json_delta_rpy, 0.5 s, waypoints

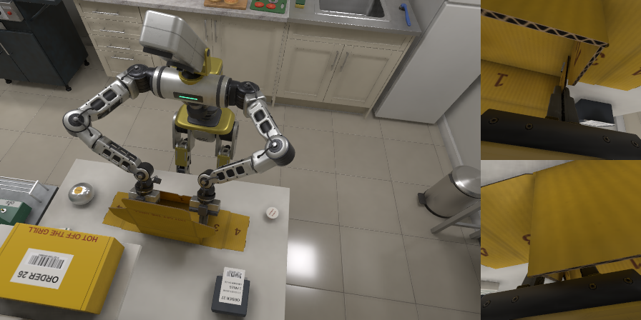R 498 -109 29, 54 1 -84, -1 100 1, 46. L 506 144 67, 62 1 -79, -1 100 0, 2. Base. Camera 864 328 1118, -55 -8 -83, -19 98 4

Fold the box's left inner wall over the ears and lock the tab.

{"right": {"position": {"x": 0.1, "y": 2.2, "z": -3.8}, "rotation": {"roll": -0.5, "pitch": -0.6, "yaw": 0.0}, "grip": 0.00}, "left": {"position": {"x": -2.7, "y": 0.3, "z": -10.0}, "rotation": {"roll": 0.3, "pitch": 0.4, "yaw": 0.0}, "grip": 0.00}}
